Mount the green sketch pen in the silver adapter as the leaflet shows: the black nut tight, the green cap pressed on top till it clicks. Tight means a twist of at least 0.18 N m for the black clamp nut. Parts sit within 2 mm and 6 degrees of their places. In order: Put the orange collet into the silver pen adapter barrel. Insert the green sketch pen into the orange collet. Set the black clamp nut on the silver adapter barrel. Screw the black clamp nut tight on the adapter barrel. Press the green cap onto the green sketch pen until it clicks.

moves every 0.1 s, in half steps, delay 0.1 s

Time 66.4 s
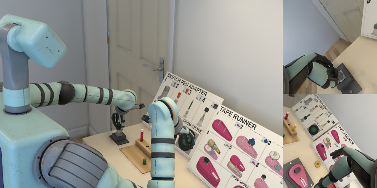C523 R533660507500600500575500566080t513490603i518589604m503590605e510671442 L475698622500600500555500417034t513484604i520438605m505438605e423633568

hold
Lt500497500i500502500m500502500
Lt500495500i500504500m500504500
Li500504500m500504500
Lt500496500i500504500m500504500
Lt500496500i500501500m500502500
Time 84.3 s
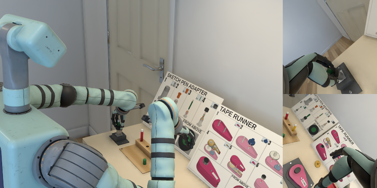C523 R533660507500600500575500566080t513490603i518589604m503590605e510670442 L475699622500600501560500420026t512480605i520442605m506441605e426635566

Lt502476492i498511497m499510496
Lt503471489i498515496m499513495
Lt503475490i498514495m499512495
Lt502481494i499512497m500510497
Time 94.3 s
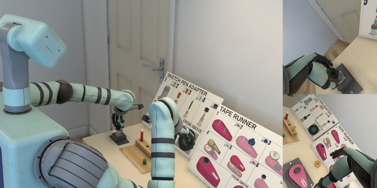C523 R533660507500600500575500566080t513490603i518589604m503590605e510670442 L475699622501600501555500416041t513487604i520434606m506434606e421633569

L496498493500494502500t500498500i500503500m500503500
Lt500494499i500504499m500504499
L497496497t500501500i500499500m500501500
Li500499500m500499500
Lm500499500
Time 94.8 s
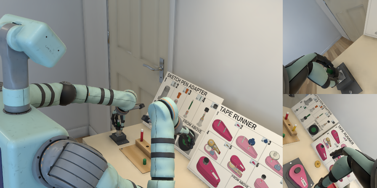C523 R533660507500600500575500566080t513490603i518589604m503590605e510670442 L474699622500600500559500419032t513482604i520438605m505438605e425634566

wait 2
Lt500496500i500505500m500504500
hold
Lt500496500i500505500m500504500
Lt500497500i500504500m500504500
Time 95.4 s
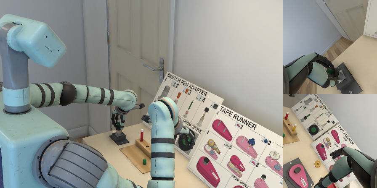C523 R533660507500600500575500566080t513490603i518589604m503590605e510670442 L475699622500600500559500419027t513481604i520442605m505441605e425634566

Lt500501500i500501500m499500500
Lt500488497i499506498m500505498
Lt502476492i499511496m500510496
Lt503470488i498514495m500513494
Lt503473490m499513495
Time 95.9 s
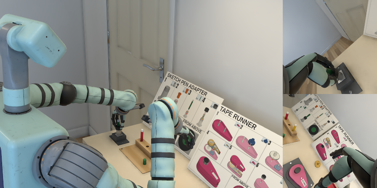C523 R533660507500600500575500566080t513490603i518589604m503590605e510670442 L475699622500600500559500419022t513478604i520444605m506442605e425634566

Li498514496m499514495
L497496497t503475491m499513495
Lt502477492i499512497m500511496
Lt502481494i499510497m500509497
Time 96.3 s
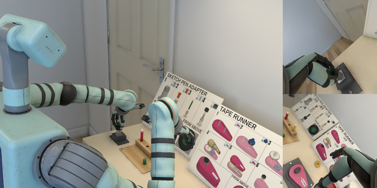C523 R533660507500600500575500566080t513490603i518589604m503590605e510670442 L475699622500600500559500419022t513478604i520445605m505443604e425634566

L497496497500512500500t501486496i499507498m500507498
L500498498500534500500t500488497i499506498m500506498
L498498499500558500500t500490498i499505499m500505499e442486532
L498500499500580500500t500490498
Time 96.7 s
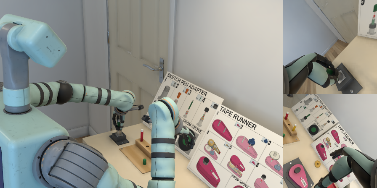C523 R533660507500600500575500566080t513490603i518589604m503590605e510670442 L475699622500600501544501410023t513479604i520444605m505443605e421633569

L497500497498594500500t500488497
L497500497498598500500t500487496i499506498m500505498
L499500496498598499500t500486496i499507498m500506498e430486518
L497500497498598499500t500486496
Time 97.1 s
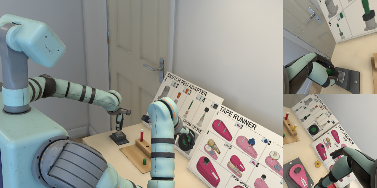C523 R533660507500600500575500566080t513490603i518589604m503590605e510670441 L475699622499600500477500403023t514479604i520444605m505443605e404630576

L497500495500594498500t500482495i499510497m500509497
L497500495500588498500t500481494
L495500497498584500500
L498500499500582500500i498510497
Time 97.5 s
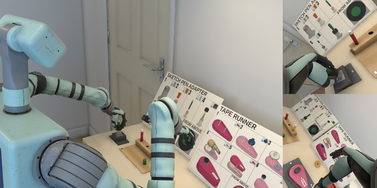C523 R533660507500600500575500566080t513490603i518589604m503590605e510670442 L474699621499600500420499440022t513478604i521444605m505442605e394627578

L498500499500580498500e517556486
L496500499500574498500t501483495
L497500497500562498500t500485496i499508498m500508497
L499500496498540500500t500493498i499504499m500504499
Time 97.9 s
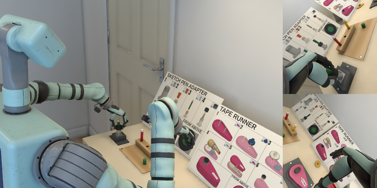C523 R533660507500600500575500566080t513490603i518589604m503590605e510670442 L474699622500600501400500492022t513478604i520444605m505443605e397636575

L497498497498518500500t499500500i501500500m500499500
L497496497500504500500t500501500i500499500
L498496499t500501500i500499500m500498500
L498496499500482500500t500502500i500498500m500498500
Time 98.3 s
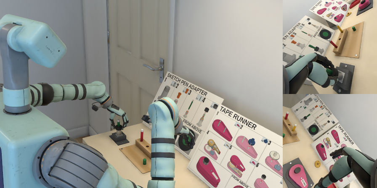C523 R533660507500600500575500566080t513490603i518589604m503590605e510670442 L474699622500600500400500505026t514480604i521442605m505441605e402638574

L498496499500460500500t500504500i500496500m500496500
L498496499500440502500t499507500i500492500m500494500
L499496496502424500500
L501494494501418498500
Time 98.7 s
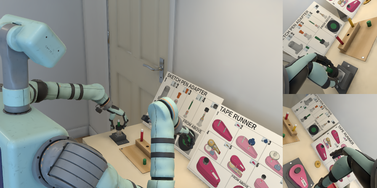C523 R533660507500600500575500566080t513490603i518589604m503590605e510670442 L474699622498600500405499470036t513485604i521436605m505436605e396635576

L501496494500418498500
L501496496500416500500
L503494497502410500500
L502494500502404500500e552506492
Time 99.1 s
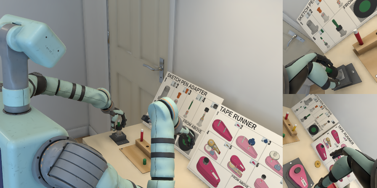C523 R533660507500600500575500566080t513490603i518589604m503590605e510670442 L474699621499600499440499420041t513487604i520434605m505434605e395628578

L502494500502400500500
L502494500502400501500
L501496498500400502500
L499496496500402502500
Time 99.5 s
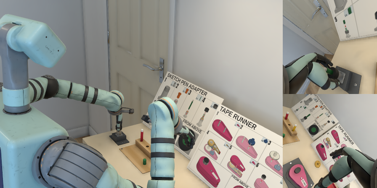C523 R533660507500600500575500566080t513490603i518589604m503590605e510670442 L475699622501600500510500401041t513487604i520433605m505434605e407630575

L499496496500418502500
L499498494500440502500t500497500i500503500m500503500
L496496493500466502500t500496500i499502500m500502500
Lt501486498i499507499m500506499
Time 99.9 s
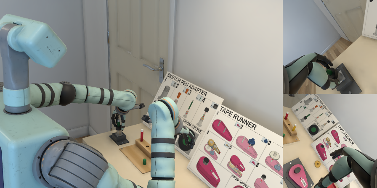C523 R533661507500600500575500566080t513490603i518589604m503590605e510670442 L475699622501600500560500420038t513486604i520435605m505435605e425634567

Lt500499500i500501500m500501500
Lt501491499i500506499m500505499
Lt499506501i500499500m500499500
Lm500499501
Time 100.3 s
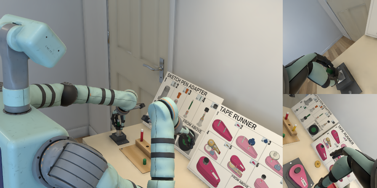C523 R533660507500600500575500566080t513490603i518589604m503590605e510670442 L475699622500600501562500421027t513479604i520440605m505439604e427634566

Lt499507501m500498501
Lt500502500
hold
hold
Lt500495500i500504501m500505500
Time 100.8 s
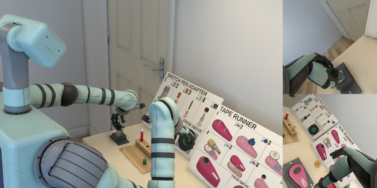C523 R533660507500600500575500566080t513490603i518589604m503590605e510670442 L475699622500600500562500421034t512484604i520438605m505437605e427634566

hold
Lt500495500i500504500m500505500
Lt500496500i500504500m500503500
Lt501490498i500506499m500505498
Lt502482495i499509497m500509496
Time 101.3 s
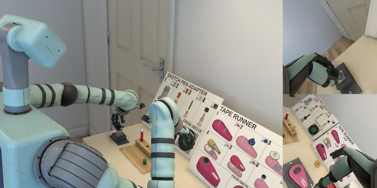C523 R533660507500600500575500566080t513490603i518589604m503590605e510670442 L475699622500600500562500421025t513480605i520442606m505442606e427634566

Lt502481494i499509497m500510496
Lt501483495i499509498
Lm500509497
Lt501485496i499508498
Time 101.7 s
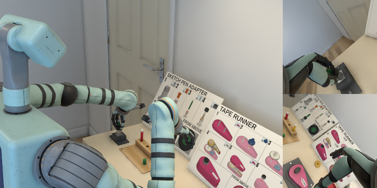C523 R533660507500600500575500566080t513490603i518589604m503590605e510670442 L475699622500600500562500421022t513478604i520444605m505443605e427634566

Lt501486496m500508498
Lt501488497i499506498m499507498
Lt501489497m499506498
Lt501490498i499505499
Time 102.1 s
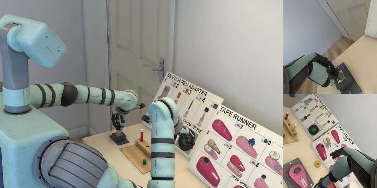C523 R533660507500600500575500566080t513490603i518589604m503590605e510670442 L475699622500600500562500421023t513479604i521444605m505443605e427634566

Lt501491498
L499496496500510500500m500505498
L498498499500532500500i499504499e466490522
L496498499500558500500t500491498
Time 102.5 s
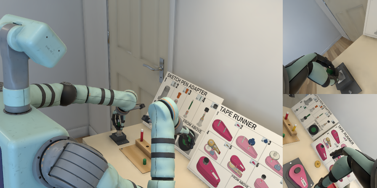C523 R533660507500600500575500566080t513490603i518589604m503590605e510670442 L475699622500600500556500417023t513479604i520444605m505443605e426634566

L495500497500580500500
L497500497498594500500t500488497i499505498
L498500499498598500500t500486496i499506498m500506498
L498500499498598499500t500485496i499507498m500507498
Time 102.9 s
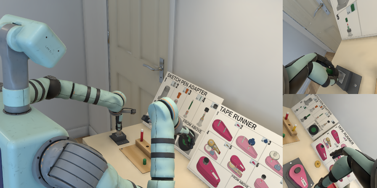C523 R533660507500600500575500566080t513490603i518589604m503590605e510670442 L475699622499600500498500400023t514479604i520444605m505443605e409631574

L497500497498598499500t500482495i499508498m500508498e442488514
L497500497500594498500t500481495i499509498
L497500497500588498500t500482495m500509497
L498500499500584500500t500484495
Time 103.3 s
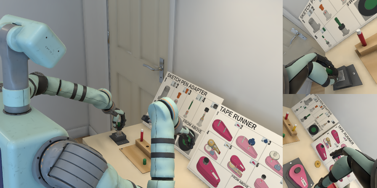C523 R533660507500600500575500566080t513490603i518589604m503590605e510671442 L474699622499600500433500426022t513477604i520443605m505443605e396628578

L500500500500582500500t500485496
L500500498500580500500t499487496i499508498m501508497e515554486
L498498499498572499500t499488497m501507498
L498500499498562499500t499489497i499506498m500505498
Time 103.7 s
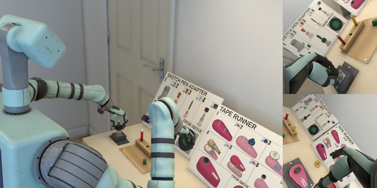C523 R533660507500600500575500566080t513490603i518589604m503590605e510671442 L474699622499600501403499477022t513478604i521444605m505443605e395633576

L499500496500540498500t500495499i499503499m500503499
L497498495500516500500t500499500i500499500m499500500
L497496497t500501500i500499500m500499500
L497496497t500501500i500498500m500498500
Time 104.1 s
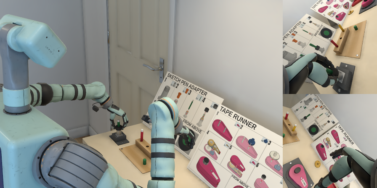C523 R533660507500600500575500566080t513490603i518589604m503590605e510670442 L474699622500600500400500501025t514480605i521443605m505442605e401638574

L497496497500484500500t500502500i500498500m500498500
L497496497500462500500t500504500i500496500m500496500
L499496496500442500500t500507500i500492500m500492500
L499494496500428500500t499506500i499494500m500494500
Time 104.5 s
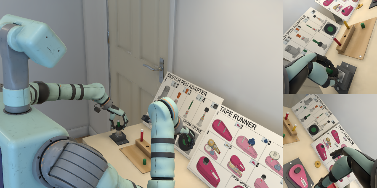C523 R533660507500600500575500566080t513490603i518589604m503590605e510671442 L474699622499600500402499482031t514482604i521439605m505439605e397636575

L501494496502420500500
L501496494500418498500
L501496496500416498500
L501496498502410500500
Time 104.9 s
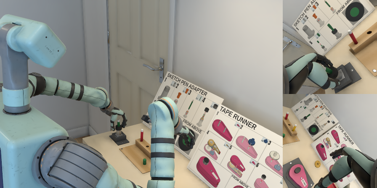C523 R533660507500600500575500566080t513490603i518589604m503590605e510670442 L474699621500600499429499430041t513487605i520434605m505434605e394628578

L502494500502406500500
L502494500502404500500e567510486
L501496498502404501500
L501496498500404502500
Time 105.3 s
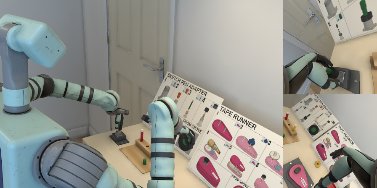C523 R533660507500600500575500566080t513490603i518589604m503590605e510670442 L474699622501600500491500400041t513487605i520434605m505434605e402630576

L501496496500408502500
L499496496500424502500
L499496494500444502500t500497500i500503500m500503500
L497496495500470502500t500494500i500502500m500502500
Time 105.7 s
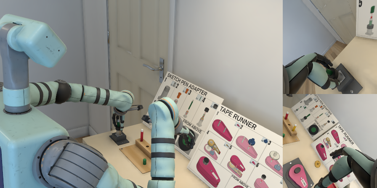C523 R533661507500600500575500566080t513490603i518589604m503590605e510670442 L475699622501600501550500414041t513487605i520434605m505434605e420633570

Lt501486498i500506500m500506499
L497498495t500497500i500501500m500501500
Lt500503500m500501500
Lt499506501i500499500
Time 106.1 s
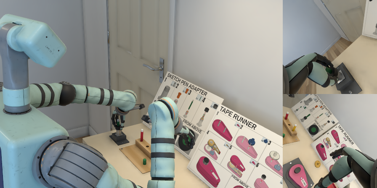C523 R533660507500600500575500566080t513490603i518589604m503590605e510670442 L475699622500600501557500418029t513479604i520438605m505438605e425634567

hold
hold
hold
L497496495500498500500t500496500i500502500m500502500
Lt500493500i500504500m500505500
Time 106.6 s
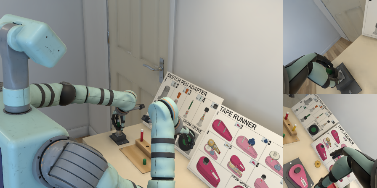C523 R533660507500600500575500566080t513490603i518589604m503590605e510670442 L475699622500600501557500418034t512484605i520437605m505438605e425634567

L497496497i500504500
Li500504500m500505500
Lt500496499i500501500m500502500
Lt501486496i500505499m500505498
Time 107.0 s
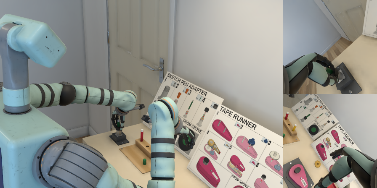C523 R533660507500600500575500566080t513490603i518589604m503590605e510670442 L475699622500600500558500419025t512480605i520441605m505442606e425634567

Lt502478492i499509497m500509496
Lt502479493m500510496
Lt502481494i499510498m500511496
Lt501486496i499507498m500508497
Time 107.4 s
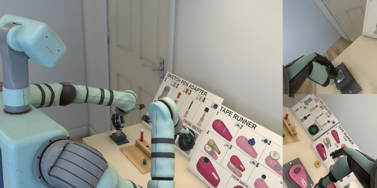C523 R533660507500600500575500566080t513490603i518589604m503590605e510670442 L475699622500600500558500418022t513476604i520442605m505442605e425634567

Lt501487496
L498494499500504500500t501488497i499506499m500507498
L498496499500524500500t501488497
L497498497500546500500e452488530
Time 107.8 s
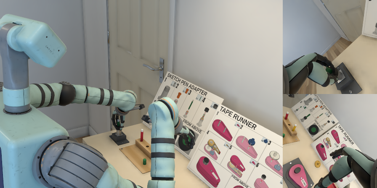C523 R533660507500600500575500566080t513490603i518589604m503590605e510670442 L475699622500600500555500416023t513477604i520442605m505442605e425634567

L497498495500570500500
L497500497498588500500t500486496
L495498497498596500500t500485496m500507498
L495498497498598499500
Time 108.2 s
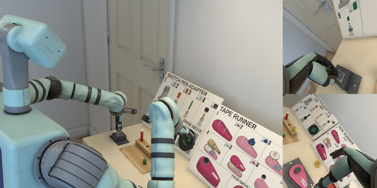C523 R533660507500600500575500566080t513490603i518589604m503590605e510671442 L474699622499600500502500400023t513477604i520442605m505442605e410631574

L495500497498598499500
L495500497500598498500t500487496i499507498e453488509
L495500497500592498500
L496500499498586500500
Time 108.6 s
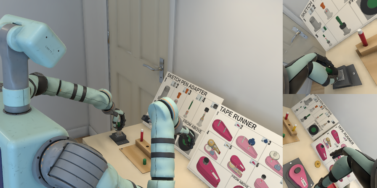C523 R533660507500600500575500566080t513490603i518589604m503590605e510670442 L474699621499600500435500424022t514476604i520441605m505442605e396628577

L496500499498582500500
L496498501500582500500t499486496i498509498m500509497
L498498500500578498500t499485496
L498498499500568498500
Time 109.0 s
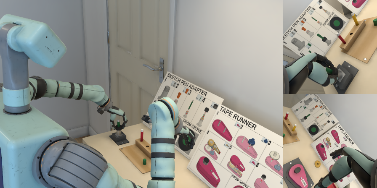C523 R533660507500600500575500566080t513490603i518589604m503590605e510670442 L474699622499600501403499475022t514477604i520441605m505442605e394632577

L497500497500552498500t499490497i499506499m500506498
L499498496500528500500t500497499i500501500m500501500
L499498496500510500500t500501500i500499500m500499500
L499496496t500501500i500498500m500498500
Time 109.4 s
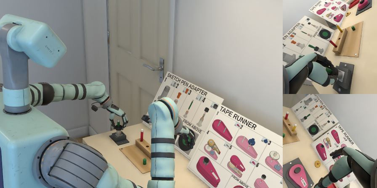C523 R533660507500600500575500566080t513490603i518589604m503590605e510670442 L474699622500600501400500506024t514478604i520441605m505441605e402637574

L499494496500492500500t500502500i500498500m500498500
L500494498500472502500t500502500i500498500m500497500
L500496498500450502500t499508500i500494500m500493500
L499496496500432500500i500494500m500495500
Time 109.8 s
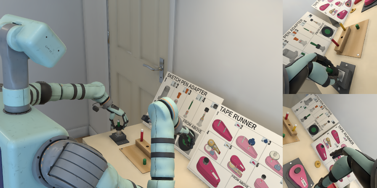C523 R533660507500600500575500566080t513490603i518589604m503590605e510670442 L474699622499600500400499492029t514480604i520438605m505438605e400636575

L501496494500422498500t499506500i500496500e479450515
L501496494500420498500i500499500m501499500
L501496494500422500500i500501500e509478504
L501494496502418500500
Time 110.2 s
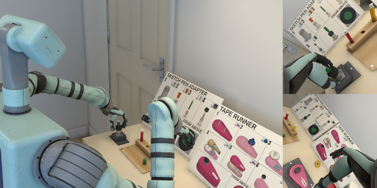C523 R533660507500600500575500566080t513490603i518589604m503590605e510671442 L474700622499600499421499439040t513487605i520433605m505434605e394627578

L500494500502410500500
L502494500502402500500
L502494500502400500500
L502494500502400500500
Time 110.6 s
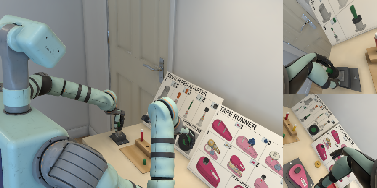C523 R533660507500600500575500566080t513490603i518589604m503590605e510671442 L474699622501600499477500403040t513487605i520434605m506434605e400628577

L501496498500400502500
L499496496501406504500
L499496494500424502500
L499496494500448502500t500499500m500501500
